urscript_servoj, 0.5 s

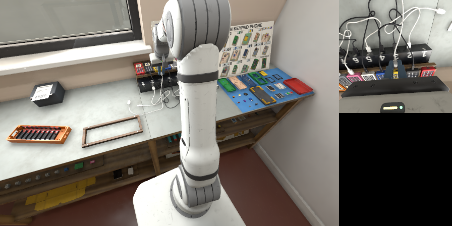R joints 10 20 98 1 47 -5, 627 -100 124, 26 -3 -96, 11 99 -1, 11. Torso joints 325. Base. Camera -5 120 572, 59 -25 -77, -39 -92 0
servoj([0.1794, 0.3462, 1.7090, 0.0179, 0.8182, -0.0818])
rq_move(230)
set_torso([0.325])
set_base([0.000, 0.000, 0.0000])

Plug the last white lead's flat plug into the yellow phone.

servoj([0.1759, 0.3938, 1.6675, 0.0169, 0.8066, -0.0781])
rq_move(255)
